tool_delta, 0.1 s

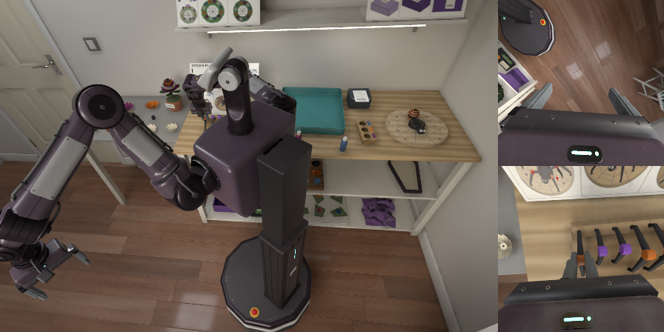R -320 952 1256, 3 96 29, 100 0 -10, 13. L -556 713 277, 0 100 0, -67 0 -74, 110. Base. Camera 1031, -5 74 67, 100 7 0

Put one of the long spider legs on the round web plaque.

R503499490500500500487 L500500500500500500500 B500500500
